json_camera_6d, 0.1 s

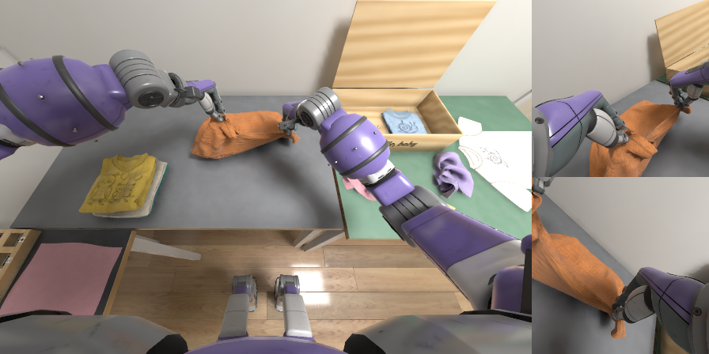R 75 -163 611, -2 40 92, -24 -89 38, 0, tips 16 39 125, 22 52 126, 5 50 125, -13 47 121. L -131 -178 511, 27 42 87, -18 91 -38, 0, tips 15 -38 125, 21 -51 126, 6 -48 126, -12 -47 122. Base. Head 0 62. Camera 571, 0 -47 -88
{"right": {"position": [0.075, -0.163, 0.611], "rotation": [-0.970, 0.217, -0.113, -0.244, -0.892, 0.380], "gripper": 0.000, "thumb": [0.016, 0.039, 0.125], "index": [0.022, 0.052, 0.126], "middle": [0.005, 0.050, 0.125], "ring": [-0.013, 0.047, 0.121]}, "left": {"position": [-0.131, -0.178, 0.511], "rotation": [0.947, 0.049, -0.317, -0.175, 0.907, -0.383], "gripper": 0.000, "thumb": [0.015, -0.038, 0.125], "index": [0.021, -0.051, 0.126], "middle": [0.006, -0.048, 0.126], "ring": [-0.012, -0.047, 0.122]}, "base": [0.000, 0.000, 0.000], "head": [-0.001, 1.083]}

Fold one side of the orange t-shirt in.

{"right": {"position": [0.075, -0.165, 0.609], "rotation": [-0.971, 0.212, -0.113, -0.240, -0.895, 0.376], "gripper": 0.000, "thumb": [0.020, 0.075, 0.107], "index": [0.018, 0.029, 0.115], "middle": [0.005, 0.041, 0.120], "ring": [-0.013, 0.047, 0.122]}, "left": {"position": [-0.132, -0.181, 0.510], "rotation": [0.946, 0.048, -0.320, -0.175, 0.909, -0.379], "gripper": 0.001, "thumb": [0.020, -0.074, 0.107], "index": [0.019, -0.029, 0.115], "middle": [0.005, -0.037, 0.120], "ring": [-0.012, -0.046, 0.121]}, "base": [0.000, 0.000, 0.000], "head": [-0.001, 1.082]}
